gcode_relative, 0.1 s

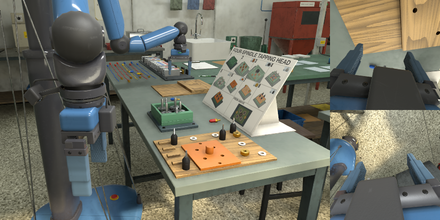R 257 -696 158, 0 0 -100, 0 -100 0, 94. L 431 363 114, 0 0 -100, 100 -2 0, 94. Base. Camera 398 -1111 415, -3 94 -33, 100 3 0

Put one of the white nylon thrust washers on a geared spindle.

M100 (base) -0.9 -15.0 1.6
